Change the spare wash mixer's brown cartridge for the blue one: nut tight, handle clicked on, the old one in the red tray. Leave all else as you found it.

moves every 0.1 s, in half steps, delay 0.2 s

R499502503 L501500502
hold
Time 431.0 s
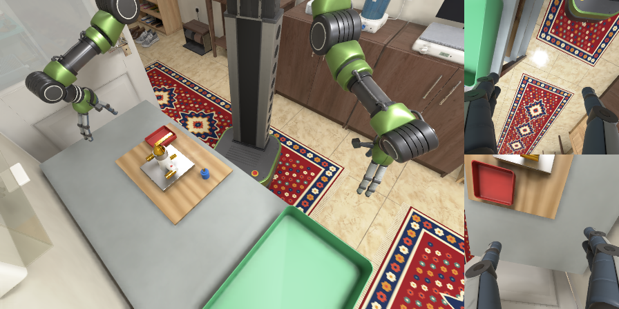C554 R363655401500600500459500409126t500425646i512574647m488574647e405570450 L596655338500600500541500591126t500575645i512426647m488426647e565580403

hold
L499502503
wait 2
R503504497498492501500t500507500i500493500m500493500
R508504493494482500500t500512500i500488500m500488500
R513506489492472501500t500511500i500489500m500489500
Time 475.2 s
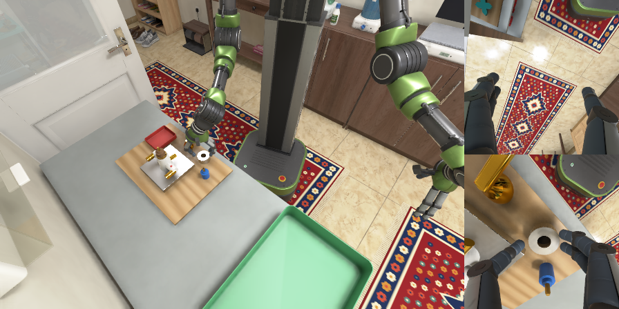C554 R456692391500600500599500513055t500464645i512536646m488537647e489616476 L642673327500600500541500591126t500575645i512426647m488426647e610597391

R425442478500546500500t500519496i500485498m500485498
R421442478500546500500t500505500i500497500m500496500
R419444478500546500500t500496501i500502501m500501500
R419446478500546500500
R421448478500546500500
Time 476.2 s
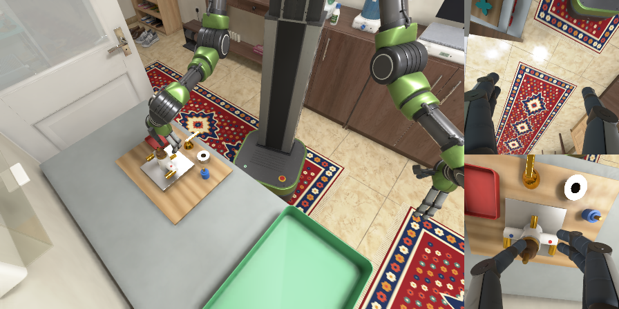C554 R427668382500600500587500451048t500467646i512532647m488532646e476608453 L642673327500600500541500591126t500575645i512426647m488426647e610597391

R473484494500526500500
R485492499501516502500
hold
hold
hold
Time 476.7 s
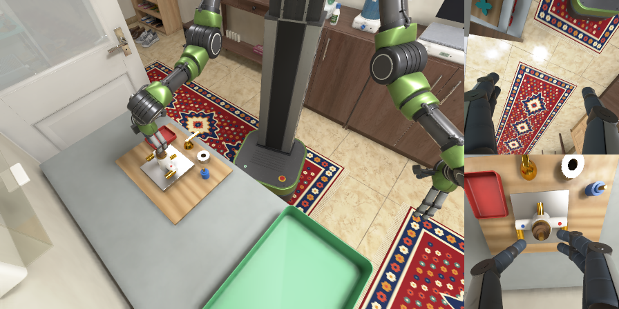C554 R419663379500600500575500433048t500467646i512532647m488532646e470602446 L642673327500600500541500591126t500575645i512426647m488426647e610597391

hold
hold
R499518503499498498500
R497536505499496498500
R497550505
R497552505
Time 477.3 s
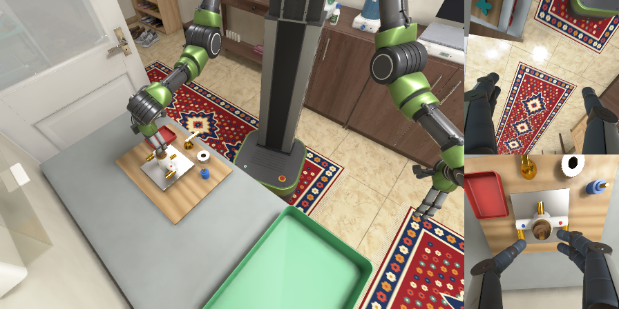C554 R419664379500600500574500433048t500467646i512532647m488532646e470602445 L642673327500600500541500591126t500575645i512426647m488426647e610597391

R499546503500498500500
R499538503t500504500i500495500m500496500
R499524503500502500500t500512500i500488500m500488500
R499514503500506500500t500512500i500488500
Rt500502500i500499500m500499500
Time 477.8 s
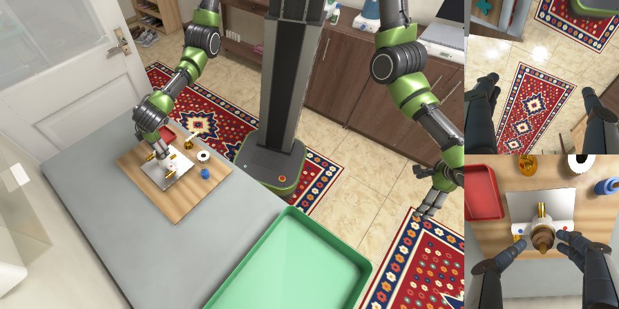C554 R418673380500600500575500434044t500469646i512529647m488530646e469601444 L642673327500600500541500591126t500575645i512426647m488426647e610597391

Rt500504499i500496499m500498500
Rt500508497i500492498m500495499
Rt500514495i500488496m500489497
Ri500487496
Rt500510497m500490497
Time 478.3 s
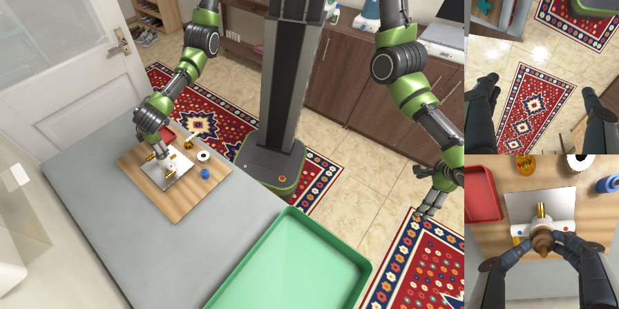C554 R418674380500600500574500432027t500478645i512523647m488523646e469601444 L642673327500600500541500591126t500575645i512426647m488426647e610597391

R499492503t500508498i500488497m500492498
R499474504t500506499i500490497m500493498
R497460505m500494498
R497452509
R490460527t500509498
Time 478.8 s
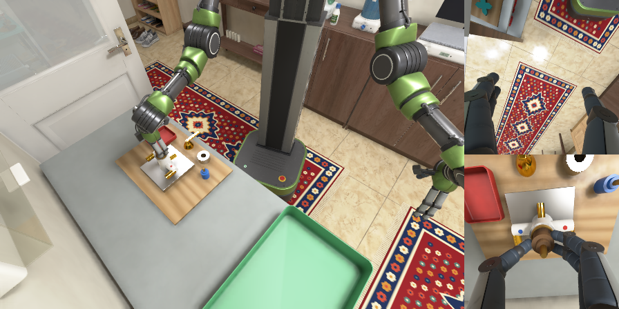C554 R418672380500600500574500432026t500478645i512522647m488521646e469601444 L642673327500600500541500591126t500575645i512426647m488426647e610597391

R480478553t500510497
R470504582t500511496i500490497m500493498
R461526606t500512496i500489497
R455542618m500492498
R454552623t500511496
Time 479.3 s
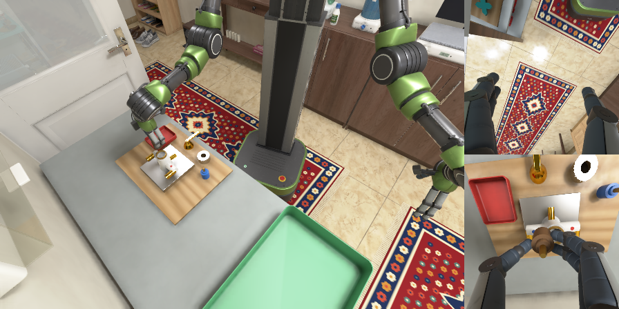C554 R415667389500600500574500432026t500478645i512522646m488521646e470605451 L642673327500600500541500591126t500575645i512426647m488426647e610597391

R456556616t500509497i500490497m500494498
R461556606t500507498i500491498m500495499
R466554589
R473550572
R481540551
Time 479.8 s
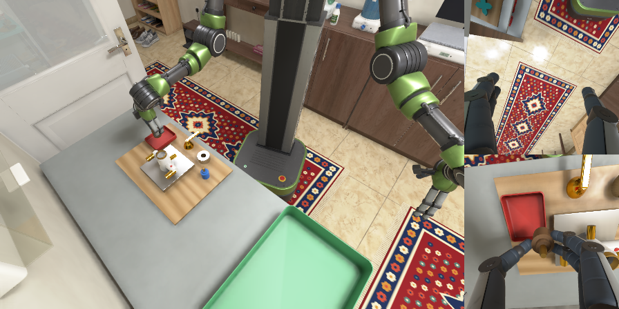C554 R406677412501600500574499432026t500478645i512522647m488521646e473612466 L642673327500600500541500591126t500575645i512426647m488426647e610597391

hold
R496512514
hold
hold
hold
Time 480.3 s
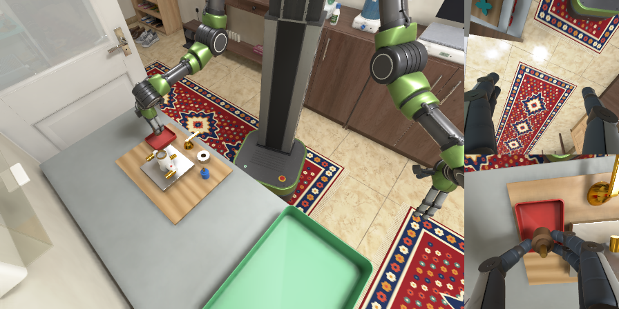C554 R404683420500600500574500432026t500478645i512522647m488521646e474614471 L642673327500600500541500591126t500575645i512426647m488426647e610597391

R499520503
R499538503
R499552503
R498552501
R498546501
R501538502t500506498i500493498m500496499
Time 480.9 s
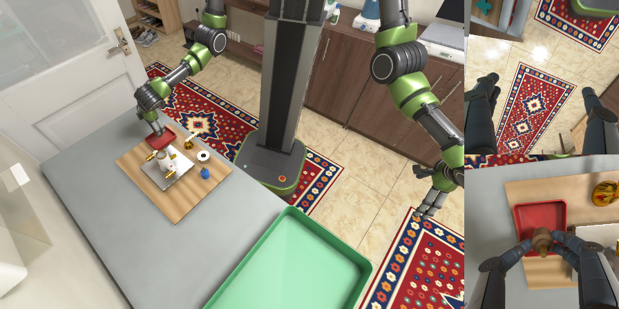C554 R404688420500600500574500432026t500478645i512522647m488521646e473613471 L642673327500600500541500591126t500575645i512426647m488426647e610597391

R501524502t500502500i500498500m500499500
Rt500499500i500501500m500501500
Rt500498500i500502500m500502500
Rt500497500i500503500m500504500
Ri500503500
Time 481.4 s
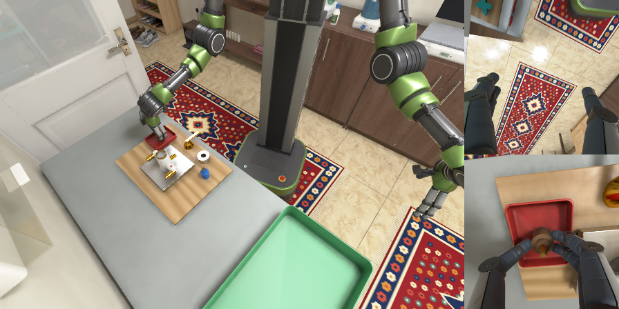C554 R404695420500600500574500432028t500477645i512523647m488522646e472612469 L642673327500600500541500591126t500575645i512426647m488426647e610597391

Rt500498500
hold
Rt500499500m500501500
Rt500499500
Rt500499500
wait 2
R499482503t500494500i500505499m500506500
R501460502
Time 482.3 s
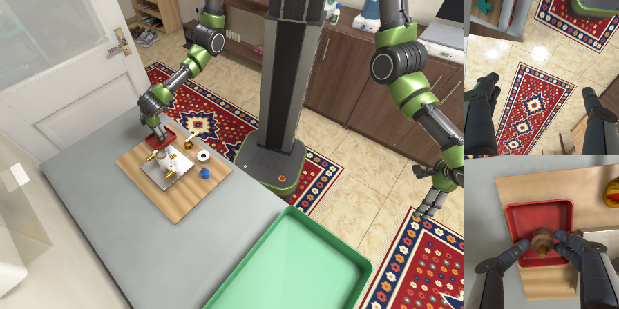C554 R404695420500600500574500432037t500473645i512527647m488526647e472612469 L642673327500600500541500591126t500575645i512426647m488426647e610597391

R500442500
R508436497
R525440481500496500500i500501500
R547450459500494500500
R570464437500492500500
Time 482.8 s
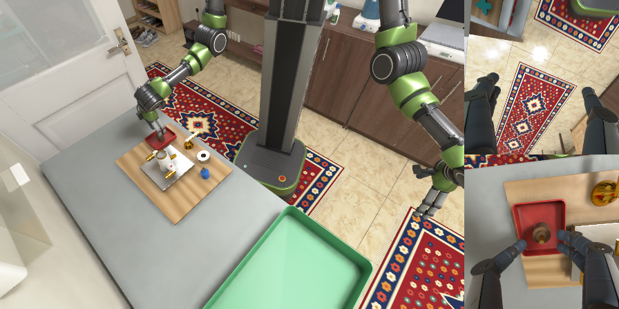C554 R404685420500600500574500432047t500467645i512531646m488532647e473613471 L642673327500600500541500591126t500575645i512426647m488426647e610597391

R586476423500492500500
R596486415500492500500
R600494414499492498500
R600498414499492498500
R600502414499492498500
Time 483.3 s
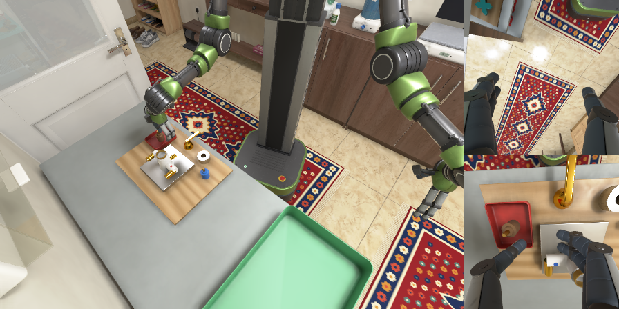C554 R420678405499600500577501436048t500467645i512531646m488532647e478614468 L642673327500600500541500591126t500575645i512426647m488426647e610597391

R600506414499492498500
R599508412497492499500
R600510414499492498500
R596510415500492500500
R590512422
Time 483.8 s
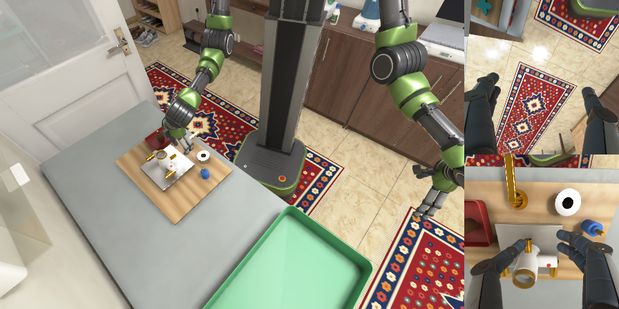C554 R440679387500600500581500441048t500467645i512531646m488532647e481611459 L642673327500600500541500591126t500575645i512426647m488426647e610597391

R580514431497494499500
R565518443497494499500
R551518456497494499500
R531514473
R515508489499496498500
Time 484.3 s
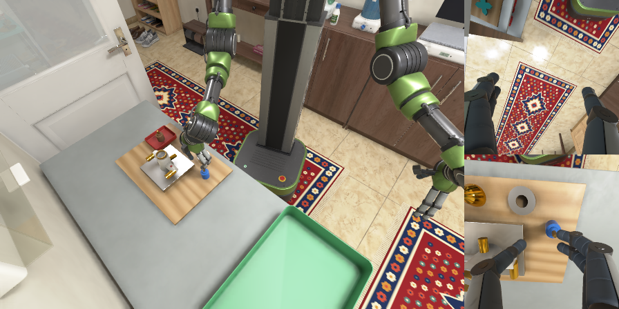C554 R457682371500600500583500445048t500467645i512531646m488532647e485605445 L642673326500600500541500591126t500575645i512426647m488426647e610597391

hold
hold
R499502503500500500500
hold
hold
hold
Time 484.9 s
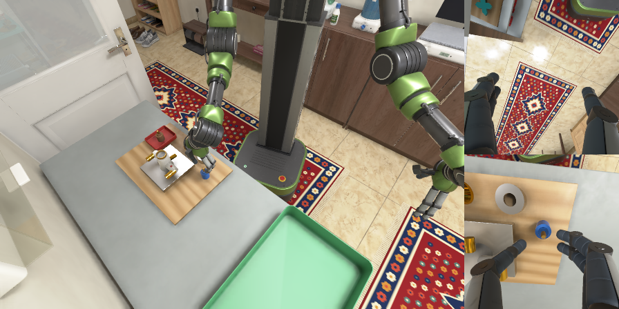C554 R460683368500600500584500446048t500467645i512531646m488532647e486603441 L642673327500600500541500591126t500575645i512426647m488426647e610597391

R501520502500498500500
R501540502500496500500
R501554502
R498556501500496500500
R498552501
R498542501t500504500i500496500m500496500
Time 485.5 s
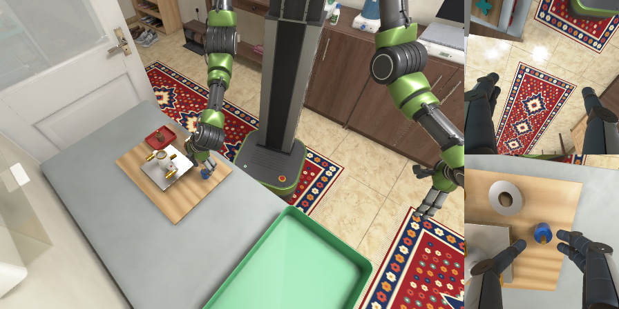C554 R460689368500600500585500448048t500467645i512531646m488532647e486601439 L642673327500600500541500591126t500575645i512426647m488426647e610597391

R499528503498502501500t500512500i500489500m500488500
R499514503498506501500t500512500i500489500m500488500
Rt500501500i500499500m500499500
Rt500505499i500496499m500496499
Rt500510497i500493498m500493498
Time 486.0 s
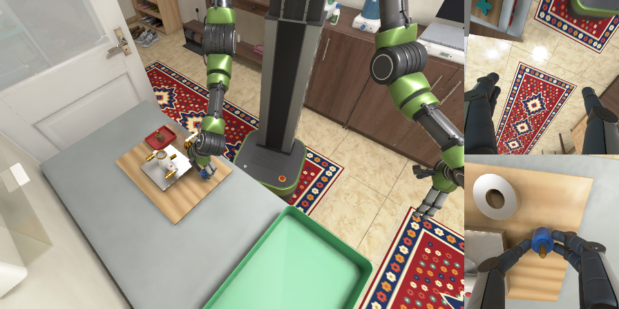C554 R460696368500600500585500447029t500477646i512523646m488523647e485597433 L642673327500600500541500591126t500575645i512426647m488426647e610597391

Rt500514495i500489497m500489497
hold
Rt500511496i500490497m500490497
R498490501m500489497
R494470502500502500500t500510497
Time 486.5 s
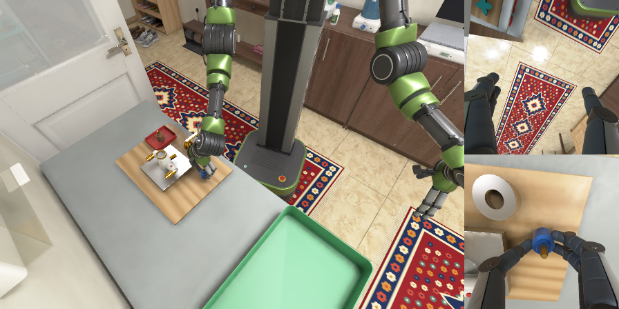C554 R460696368500600500584500446026t500479644i512522646m488522646e485596433 L642673327500600500541500591126t500575645i512426647m488426647e610597391

R479446507500504500500
R454428515500508500500
R429418521499510498500
R410414526499510498500
R396416530500510500500
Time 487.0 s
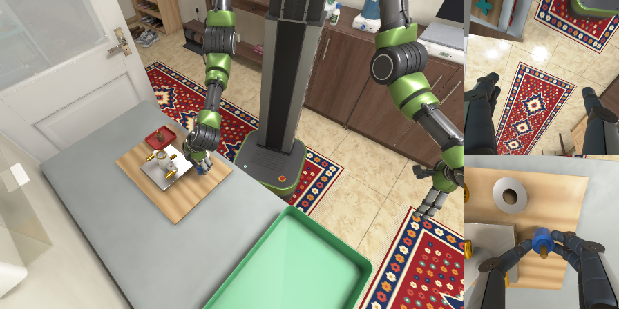C554 R456686369500600500583500444026t500479644i512522646m488522646e484601439 L642673327500600500541500591126t500575645i512426647m488426647e610597391

R391420532500512500500
R388426531501512502500
R392436530500512500500
R400452529500510500500
R412468527500510500500
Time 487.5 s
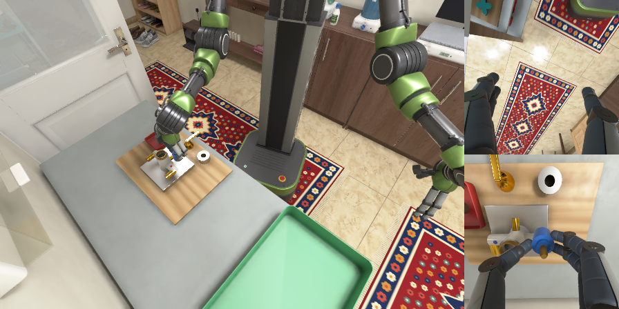C554 R435669375500600500578500438026t500479644i512522646m488522646e477604446 L642673327500600500541500591126t500575645i512426647m488426647e610597391

R429490521501508502500
R452512514501508502500
R472522509
hold
hold
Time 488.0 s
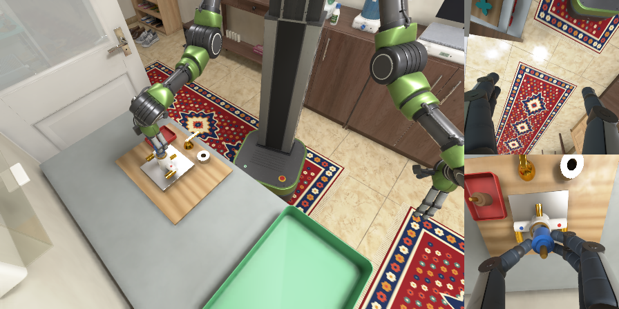C554 R419666380500600500574500433026t500479644i512522646m488522646e470603446 L642673327500600500541500591126t500575645i512426647m488426647e610597391

R499504503
hold
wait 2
R499506503
R499510503
R499514503
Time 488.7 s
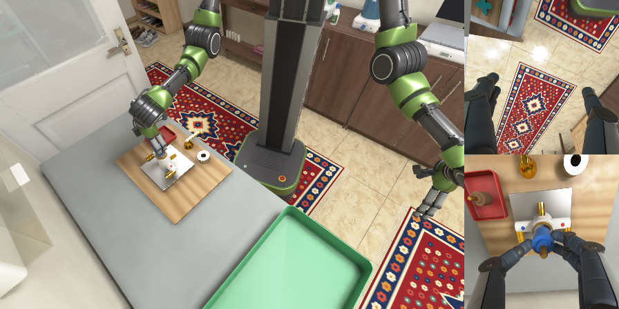C554 R418667380500600500574500432026t500479644i512522646m488522646e469602445 L642673327500600500541500591126t500575645i512426647m488426647e610597391

R499516503
R499516503
R501516502
R501516502
R501516502
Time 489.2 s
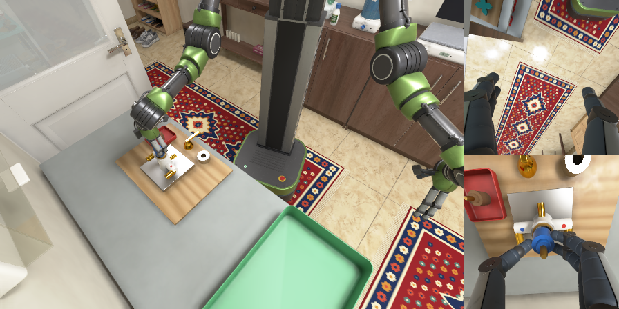C554 R418670380500600500574500432026t500479644i512522646m488522646e469602445 L642673327500600500541500591126t500575645i512426647m488426647e610597391

R499516503
R499516503
R499516503
R499516503
R499512503
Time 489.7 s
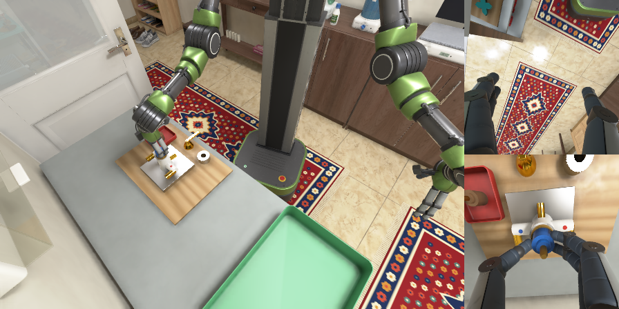C554 R418673380500600500574500432026t500479644i512522646m488522646e469601444 L642673327500600500541500591126t500575645i512426647m488426647e610597391

R499508503
hold
hold
Rt500509498i500491498m500491498
Rt500504499i500496499m500496499
